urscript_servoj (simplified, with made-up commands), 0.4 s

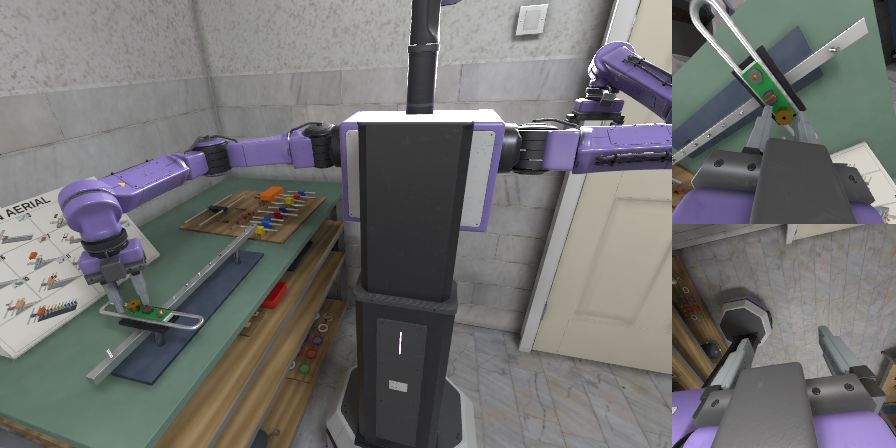R joints 78 105 129 122 -15 -144 79, 322 -442 1066, 0 0 -100, 0 -100 0, 94. L joints 98 105 -99 80 128 -111 77, -367 522 904, 0 0 -100, -71 71 0, 33. Torso joints 703. Base. Camera -732 -41 1315, 85 28 -45, 28 -96 -5
right: servoj([1.3653, 1.8244, 2.2452, 2.1354, -0.2630, -2.5149, 1.3813])
right: rq_move(0)
left: servoj([1.7109, 1.8298, -1.7301, 1.3893, 2.2343, -1.9367, 1.3424])
left: rq_move(165)
set_torso([0.703])
set_base([0.000, 0.000, 0.0000])

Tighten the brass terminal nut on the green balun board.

left: servoj([1.6422, 1.8284, -1.6447, 1.3901, 2.2054, -1.9141, 1.9973])
set_base([0.000, 0.000, 0.0002])
